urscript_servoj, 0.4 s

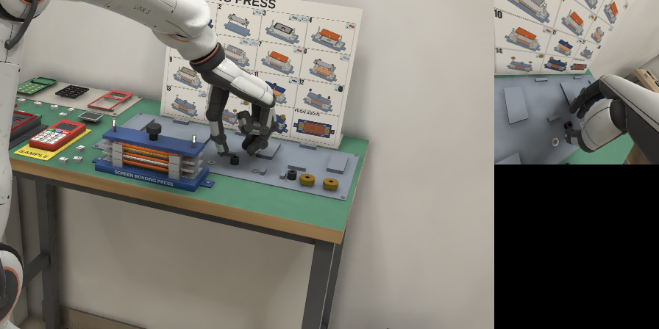R joints 6 10 101 -49 52 49, 663 -137 41, 0 -1 -100, 67 -74 1, 34, tips 22 39 177, 34 94 178, 9 94 178, -14 57 93, -31 55 85. Torso joints 309. Base. Camera -388 -464 523, 87 25 -43, 32 -94 9
servoj([0.1026, 0.1816, 1.7688, -0.8560, 0.9035, 0.8490])
rq_move(191)
set_thumb([0.022, 0.039, 0.177])
set_index([0.034, 0.094, 0.178])
set_middle([0.009, 0.094, 0.178])
set_ring([-0.014, 0.057, 0.093])
set_little([-0.031, 0.055, 0.085])
set_torso([0.309])
set_base([0.000, 0.000, 0.0000])

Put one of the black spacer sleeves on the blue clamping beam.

servoj([0.1034, 0.2022, 1.7831, -0.8570, 0.8800, 0.8715])
rq_move(223)
set_thumb([0.023, 0.053, 0.174])
set_index([0.033, 0.086, 0.177])
set_middle([0.009, 0.087, 0.176])
set_ring([-0.015, 0.057, 0.090])
set_little([-0.030, 0.056, 0.082])
